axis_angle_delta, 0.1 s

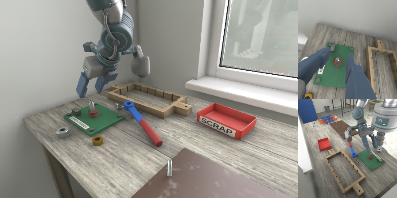R 695 115 111, 27 58 -77, 91 -42 0, 47. Camera 226 -276 333, 84 36 -42, 38 -92 -3

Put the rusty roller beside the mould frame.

position: 0.0 1.0 -2.8; rotation: 0.14 0.14 0.98 0.8
